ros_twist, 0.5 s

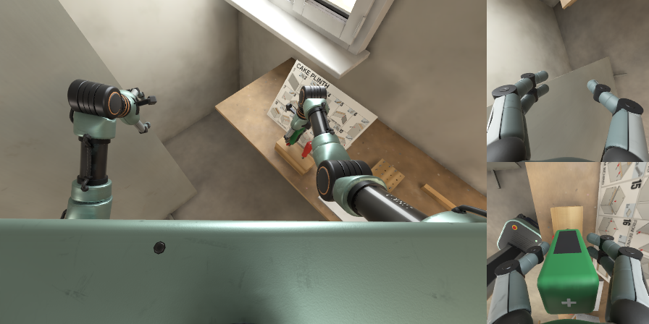R 588 -212 155, 1 3 -100, 65 -76 -2, 56, tips 0 -37 146, 12 36 146, -12 36 147. L 529 323 376, 54 9 -84, -81 -23 -54, 60, tips 0 39 145, 12 -38 147, -12 -38 147. Base. Camera 115 1 893, 42 0 -91, 1 -100 0

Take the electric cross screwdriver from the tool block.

right_twist: {linear: {x: 0.002, y: 0.001, z: -0.009}, angular: {x: 0.00, y: 0.00, z: 0.00}}
right_gripper: {position: 0.057}
right_thumb: {thumb_x: 0.000, thumb_y: 0.000, thumb_z: 0.000}
right_index: {index_x: 0.000, index_y: 0.000, index_z: 0.000}
right_middle: {middle_x: 0.000, middle_y: 0.000, middle_z: 0.000}
left_twist: {linear: {x: 0.000, y: 0.000, z: 0.000}, angular: {x: 0.00, y: 0.00, z: 0.00}}
left_gripper: {position: 0.061}
left_thumb: {thumb_x: 0.000, thumb_y: 0.000, thumb_z: 0.000}
left_index: {index_x: 0.000, index_y: 0.000, index_z: 0.000}
left_middle: {middle_x: 0.000, middle_y: 0.000, middle_z: 0.000}
cmd_vel: {linear: {x: 0.000, y: 0.000}, angular: {z: 0.000}}
